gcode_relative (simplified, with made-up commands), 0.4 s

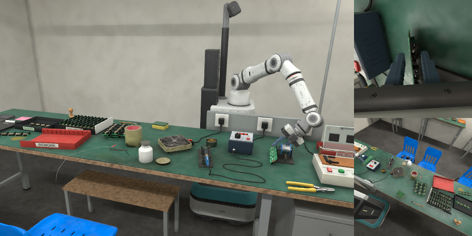R 270 -524 37, -69 4 -72, 72 -5 -69, 24. Base. Camera 67 -1831 569, -24 93 -30, 97 25 0

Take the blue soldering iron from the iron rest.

G91 G1 X15.9 Y-1.1 Z27.9 A0.0 B-2.3 C0.0 S24.3
